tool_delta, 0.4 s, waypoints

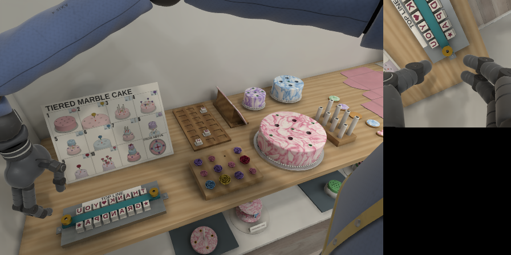R -409 552 383, -1 100 0, -22 0 -98, 50, tips 0 -37 177, 15 35 178, -15 35 178. Camera 1563, -2 64 77, 100 3 0

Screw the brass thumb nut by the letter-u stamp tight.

R500499476500501500501t500500500i500501500m500500500
